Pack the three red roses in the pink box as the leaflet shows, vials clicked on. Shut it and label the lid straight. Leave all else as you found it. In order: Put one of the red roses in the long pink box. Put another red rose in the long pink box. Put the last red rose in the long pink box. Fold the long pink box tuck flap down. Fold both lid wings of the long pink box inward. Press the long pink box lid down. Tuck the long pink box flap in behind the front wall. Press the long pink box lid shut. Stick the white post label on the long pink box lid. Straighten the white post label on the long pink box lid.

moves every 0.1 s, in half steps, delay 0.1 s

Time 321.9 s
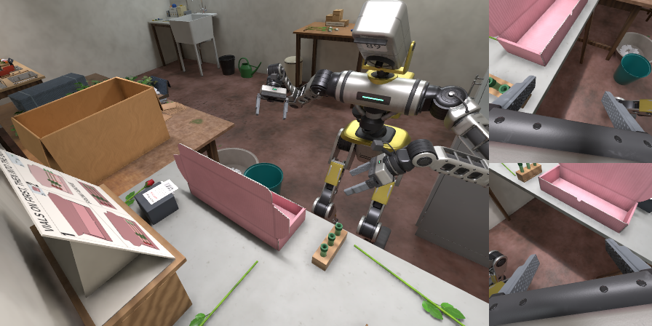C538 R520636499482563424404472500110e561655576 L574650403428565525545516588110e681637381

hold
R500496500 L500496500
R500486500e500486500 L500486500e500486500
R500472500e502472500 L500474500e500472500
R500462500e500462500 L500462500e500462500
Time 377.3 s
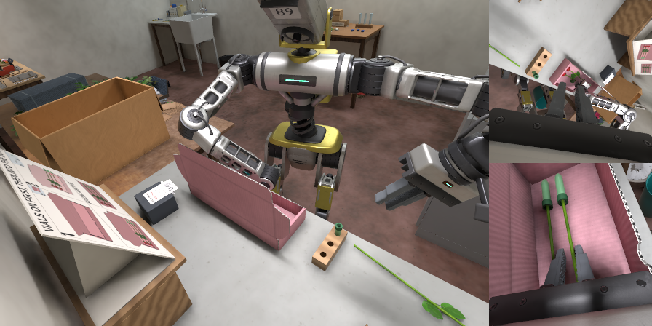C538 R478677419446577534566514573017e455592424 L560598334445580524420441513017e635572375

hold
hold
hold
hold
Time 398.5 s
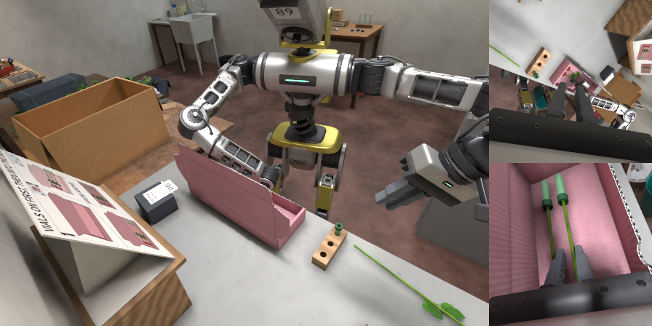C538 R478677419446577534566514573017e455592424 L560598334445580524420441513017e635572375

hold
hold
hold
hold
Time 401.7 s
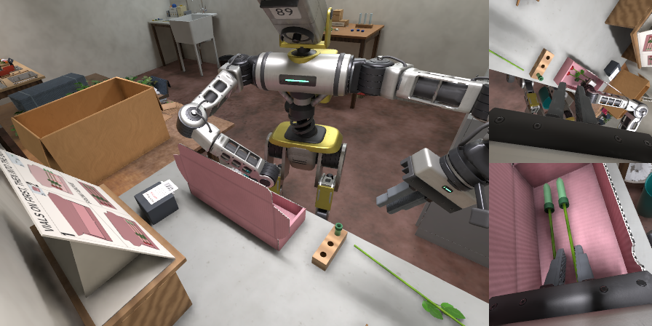C538 R479672419446577534566514574017e453588424 L563604335446580527426440530017e637575376

R512418506490504498500 L538576507466554515509
R516402504478508497500 L540578505462554515500
R518390500468514497500 L538576505460552515500
R516382492458518495500e479392527 L536574503458552513500
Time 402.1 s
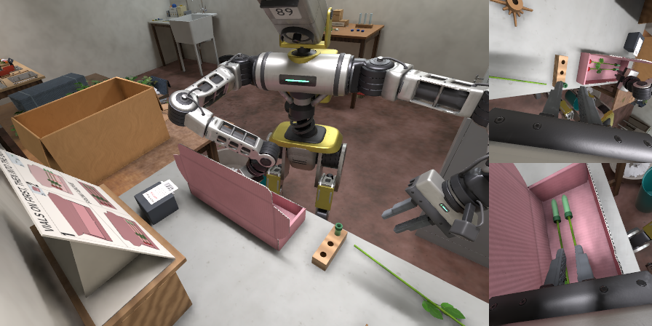C538 R482652420449582526570522568017e447574427 L571620337448581527453447570026e643581381

R512376482450520495500e481386538 L534574501458552513500
R505374472446520495500e479402551 L534572499462552511500
R495378460446520495500 L534572499464554511500
R481382447448520495500 L532572497468558511500
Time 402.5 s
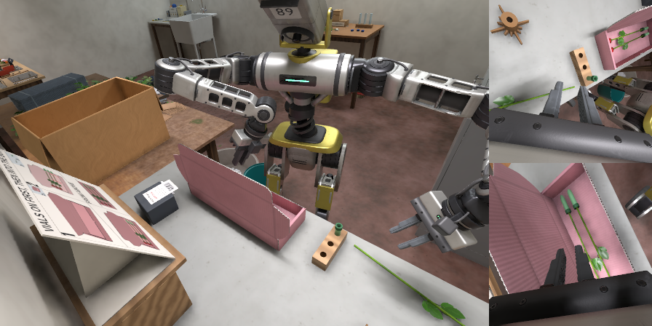C538 R484624416455589499579541545017e442552438 L579637337450584522491470595026e647584385

R472386437450518495500 L530572495472560511500
R462390427450518495500 L528568493478560511500
R452394421452520497500 L528564491484562512500
R442400416454520499500e489478542 L526562491490562514500
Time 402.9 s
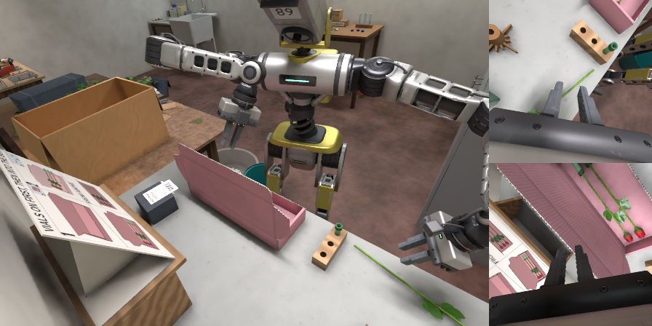C538 R477599401456585471586549515017e437544451 L586652336454584528537490593026e643590382

R438406412458520499500e493482532 L524558491496560514500
R438416418464518501500 L520548491500554512500
R444430431470518503500 L516538492502546510500
R459452453478514501500 L512526494502532508500
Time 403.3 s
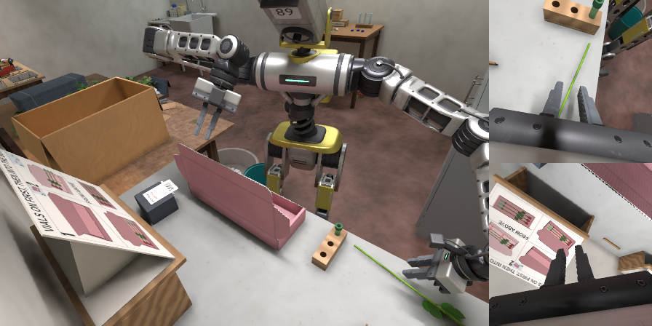C538 R464579383451574454586549487017e436541455 L591664334460580544573498569026e629598374

R477474471486508502500 L508516496502520506500
R490488486 L504506498500510502500
R498498496 L500502500
hold
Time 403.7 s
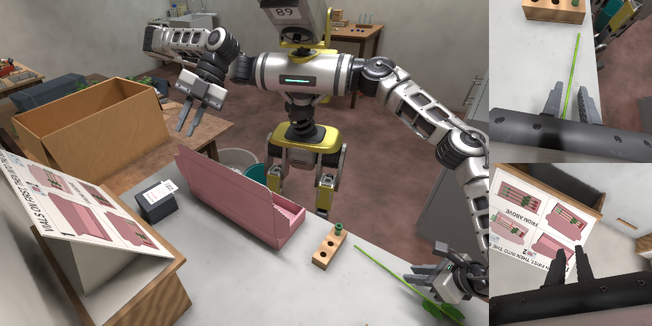C538 R459574377448570451585548478017e437541455 L592667333464578550581500558026e623600372

hold
L498504502
L496512506
L492520512
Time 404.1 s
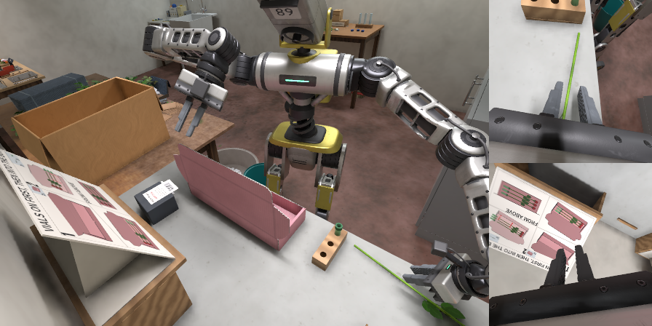C538 R459574377448570451585548478017e437541455 L592668334464579550581500558026e624600373

R500500500 L488528518
L485532520
L485534522
L486528518e502504504
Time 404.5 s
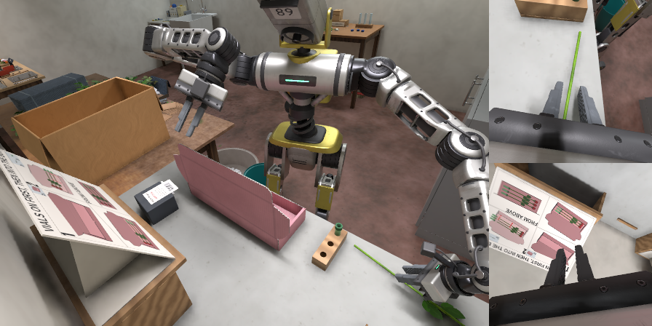C538 R459574378448570451585548478017e437541455 L589674337464579550581500558026e625603374

L490522514
L492514508
L496510506
hold
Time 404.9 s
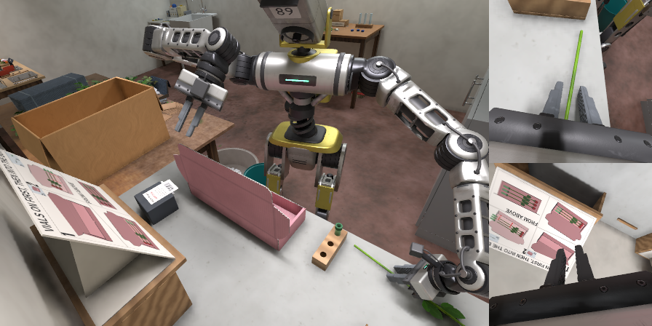C538 R459574377448570451585548478017e437541455 L587679340464579550581500558026e625603375

hold
L500500500500500500474
hold
hold
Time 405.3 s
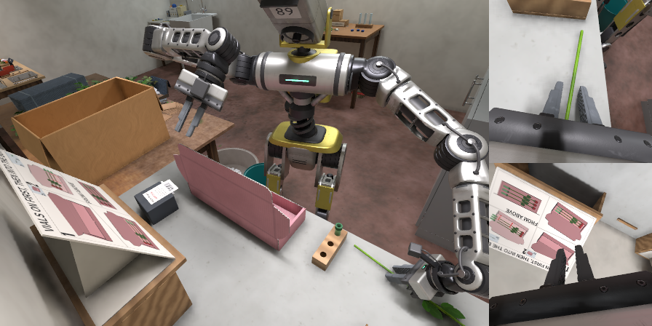C538 R459574378448570451585548478017e437541455 L587679340464579550581500558005e625604375

hold
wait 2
L500494500
L500486502
L498472502502494498500
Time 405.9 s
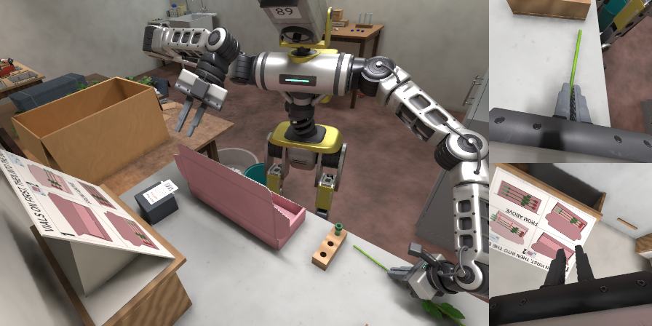C538 R459574377448570451585548478017e437541455 L587678341464579550581500558005e626603375

L496462502506486496500
L494456504514474490500
L490452508520464487500
L486450510524454483500
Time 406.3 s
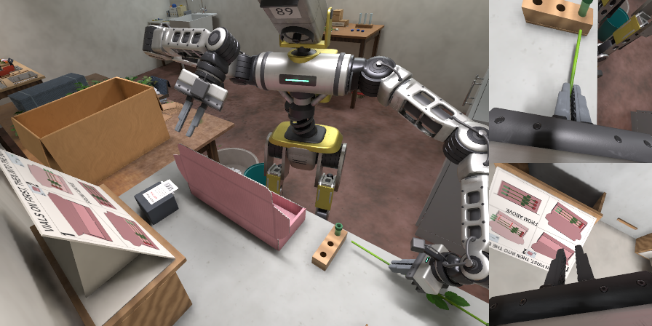C538 R459574377448570451585548478017e437541455 L585668342460576550568488572005e631598376

L484452510529446479500
L484454512533446477500
L482454514533448475500
L478454517533448473500
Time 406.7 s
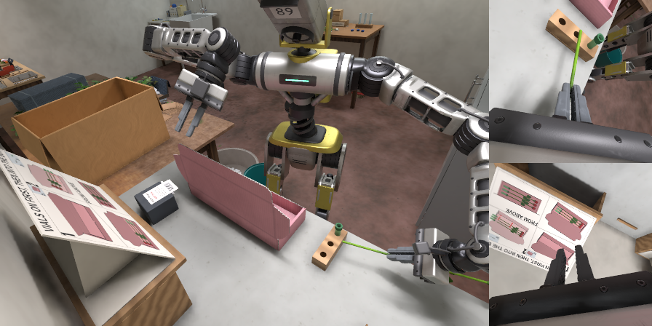C538 R459574377448570451585548478017e437541455 L582658344453573550530460587005e637594378

L477454519533450471500
L477456521533452469500
L477458523535452469500
L475458525535454469500
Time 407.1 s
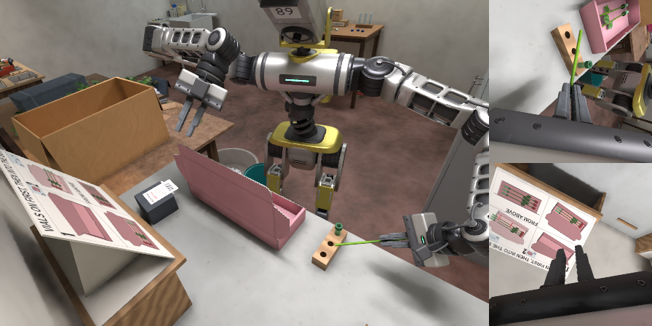C538 R459574377448570451585548478017e437541455 L576648349450571550486437577005e641590380

L475458525533456467500
L473462527533456465500
L473464527535456463500e502478498
L475464527535456461500
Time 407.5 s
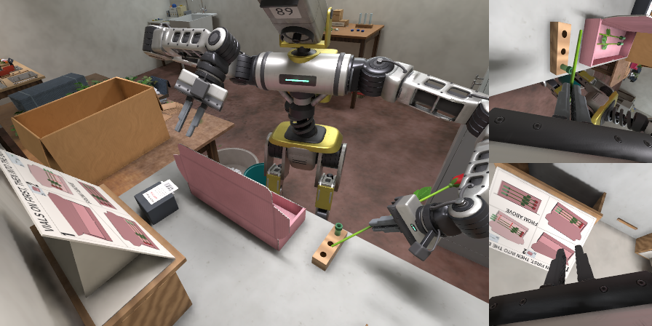C538 R459574378448570451585548478017e437541455 L570639355452571551447430547005e642585381

L475464527535458461500
L475468529535458461500
L477470529535458461500
L477472527537458459500
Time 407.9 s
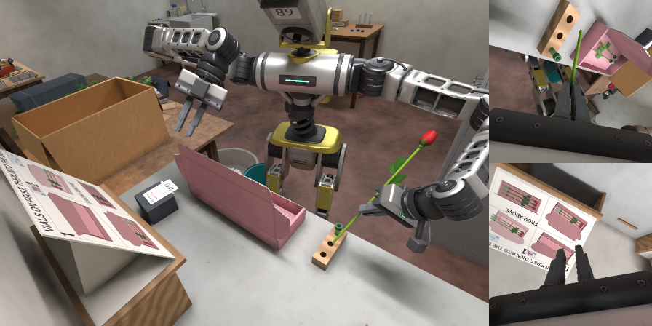C538 R459574378448570451585548478017e437541455 L564631362457571556416447502005e641582380

L477474527537458459500
L479474527537458459500
L481476526537458459500
L483480522533464463500
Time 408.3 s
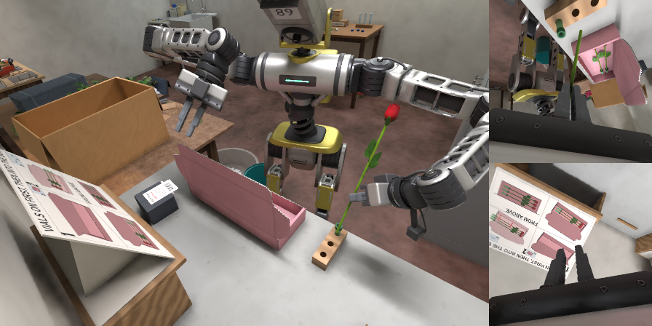C538 R459574378448570451585548478017e437541455 L560626367459567561409475466005e639581378

L485484520529470469500
L490488514521478477500
L494492508512488486500
L498496504506494494500
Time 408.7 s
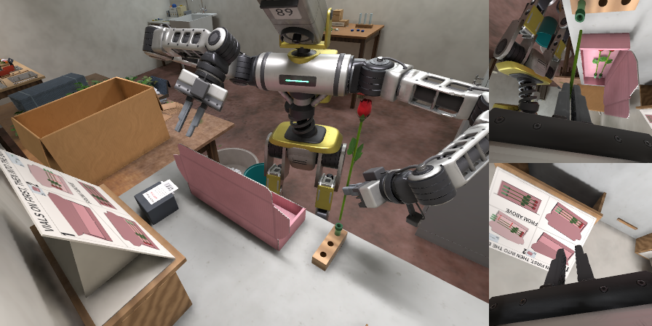C538 R459574378448570451585548478017e437541455 L558623370460564565414499449005e638580377

hold
hold
L500504498
L500510498
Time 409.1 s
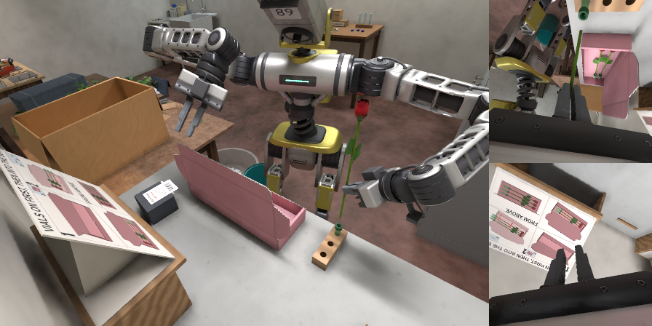C538 R459574378448570451585548478017e437541455 L558623370460564566415500448005e638580377

L502518500500500498500
L502526500
L500534500
L500542500e494502496
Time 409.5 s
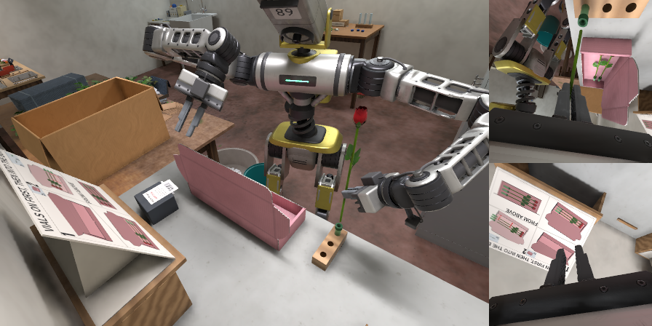C538 R459574378448570451585548478017e437541455 L558629370461564566414501448005e637582376

L500546500e496506498
L500544500
L500546500
L500544500
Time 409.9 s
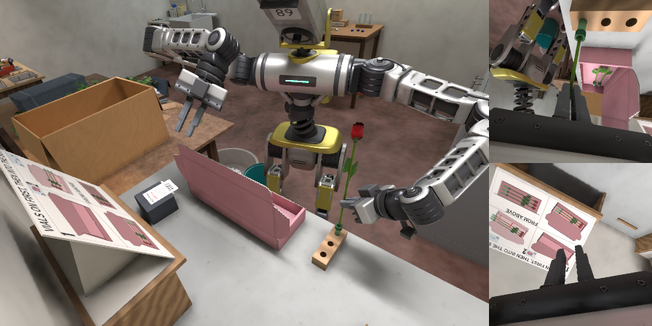C538 R459574378448570451585548478017e437541455 L558639370461564566414500448005e635584376

L500540500
L500536500
L500528500
L502522500
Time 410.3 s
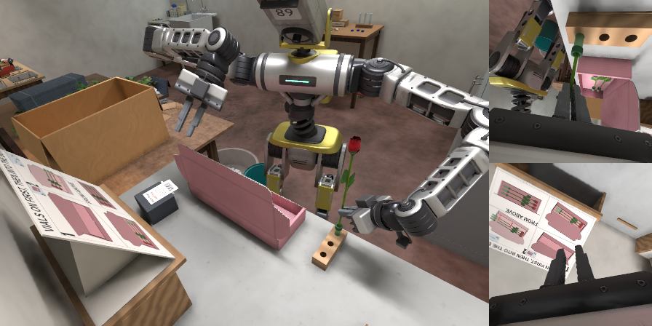C538 R459574378448570451585548478017e437541455 L558646370460564566414500448005e634587375

L502524500498500498500
L502526500
hold
hold
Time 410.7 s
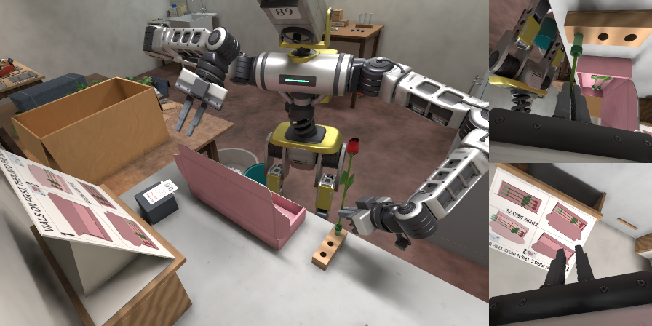C538 R459574378448569450585548478017e437541455 L558646370460563567414500448005e633587375

L504520502
L504512502
L504496502
L504476500
L500452500
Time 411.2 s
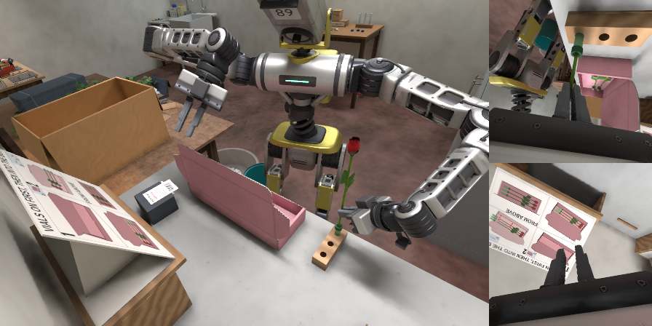C538 R459574377448570451585548478017e437541455 L558645371461564566414501448005e635586375

L498440502496502502500
L492442510492510510500
L485450520488518516500
L477462531479526525500
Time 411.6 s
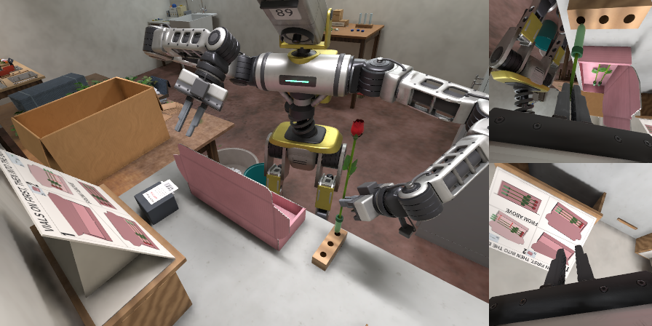C538 R459574377448570451585548478017e437541455 L557633372461566564412494453005e637582376

L467474539469534533500
L461484545465540535500
L457490549463544537500e492490494
L453494549461546537500e484494490
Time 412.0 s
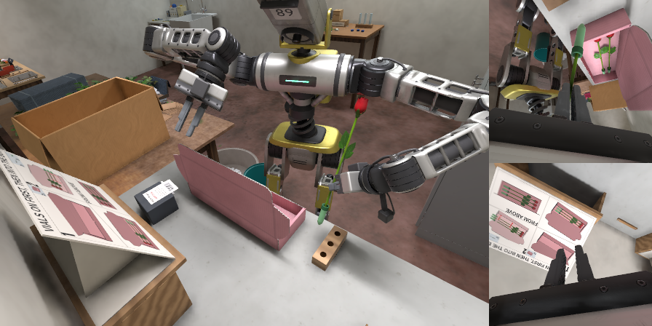C538 R459574378448570451585548478017e437541455 L549628381461571558408464483005e637581376

L451500549461546535500
L449506549463548533500
L445508549463548531500
L443512547463548531500
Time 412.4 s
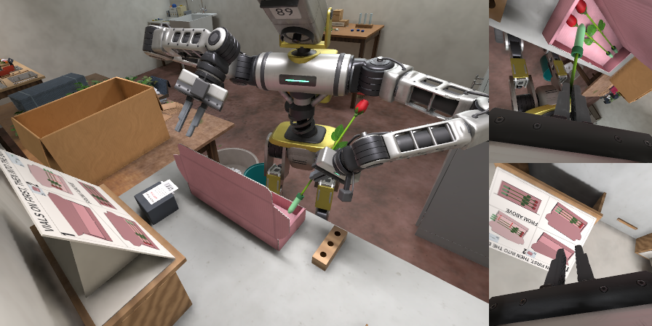C538 R459574377448570451585548478017e437541455 L538628392462577550424443530005e629582372

L441516546463548531500
L439520546465550529500
L437524546467550527500
L433530546467550527500e418508480
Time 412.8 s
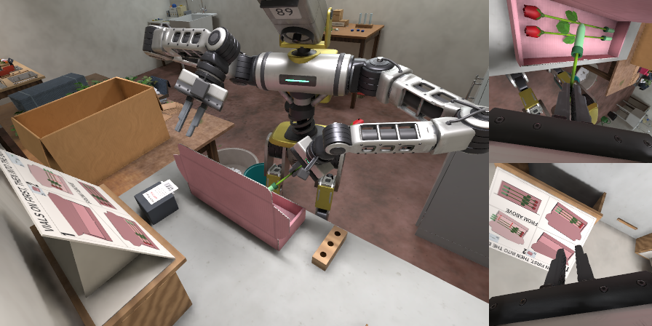C538 R459574378448570451585548478017e437541455 L524632402461582543457443570005e614585366

L429534548467552529500
L427536546467552529500
L425540546469552529500
L421544546473552529500
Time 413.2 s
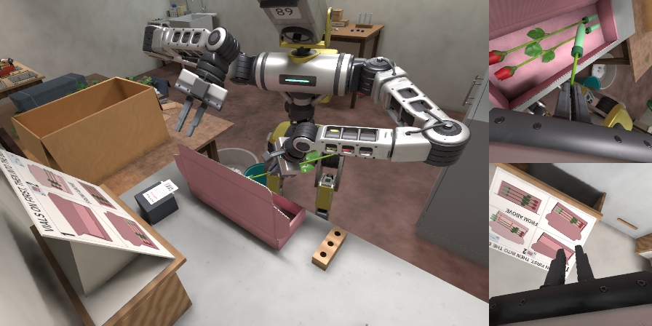C538 R459574378448570451585548478017e437541455 L508640413460583538502459591005e594589364

L419546546475550529500
L419550544477548529500
L419550542479546529500
L425546536481540528500
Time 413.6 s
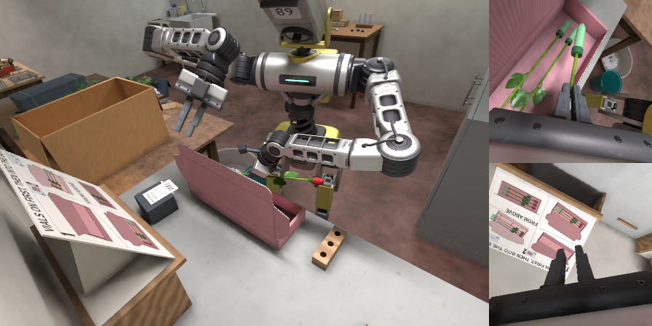C538 R459574378448570451585548478017e437541455 L490651423456581539545482587005e575598369

L437540528485532524500e447524527
L457530519492522518500e463518521
L474518511496512512500e480512513
L488510504498506504500
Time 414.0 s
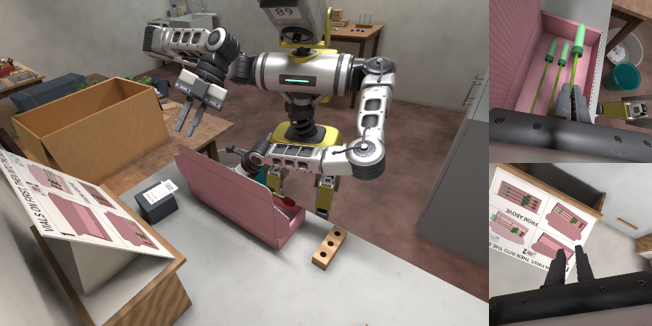C538 R459574378448570451585548478017e437541455 L477658430452577542565499576005e566602374

hold
hold
hold
hold
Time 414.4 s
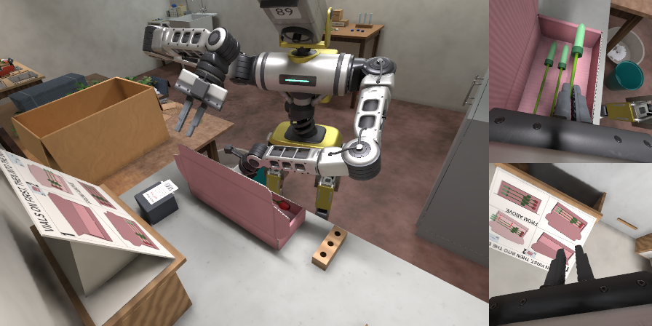C538 R459574377448570451585548478017e437541455 L476659430453577542566500575005e565602374

L500504500
L500512500
L502524500
L502532500
L502538502
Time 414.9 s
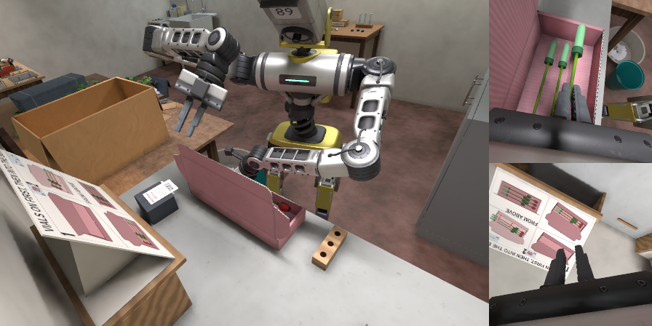C538 R459574378448570451585548478017e437541455 L477663430453577542566500575005e566605375

L502542502
L500540500
L500536498
L502530500
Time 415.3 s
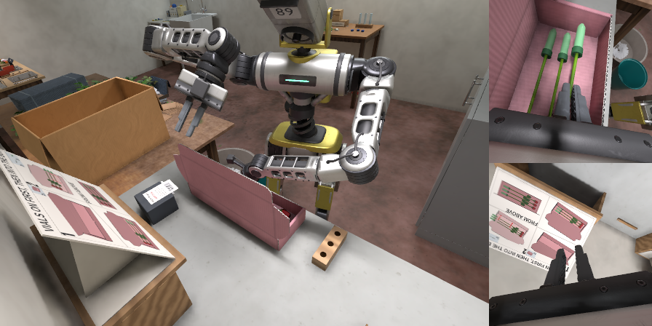C538 R459574378448570451585548478017e437541455 L477671430453577542566500575005e566609377

L500524500
L498516500
L500508500500500500512
L502504500
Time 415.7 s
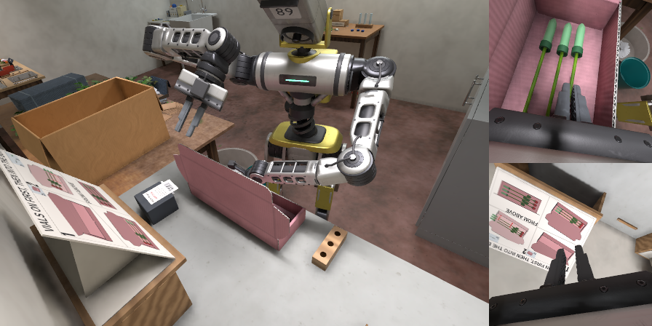C538 R459574377448570451585548478017e437541455 L477676430453577542566500575010e565611378

hold
hold
hold
L500494500
L500484500
